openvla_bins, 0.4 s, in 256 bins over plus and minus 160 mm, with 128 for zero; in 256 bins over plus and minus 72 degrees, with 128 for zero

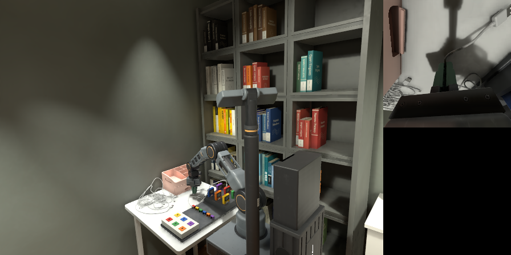R 22 451 1544, 7 98 17, 96 -1 -29, 3. Base. Camera 762, -6 -98 -18

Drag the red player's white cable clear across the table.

131 144 137 128 128 128 6 128 128 128
